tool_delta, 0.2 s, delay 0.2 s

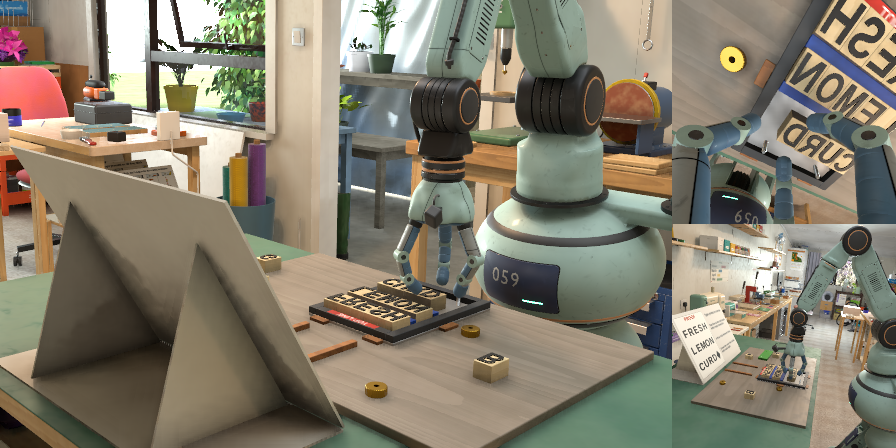R 153 353 1141, 1 100 0, -72 1 70, 52, tips 0 -34 147, 29 17 146, -30 17 146. Base. Camera 412, 0 23 97, 100 -2 0

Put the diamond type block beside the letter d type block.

R546532474500499503501t500500500i501500500m500500500
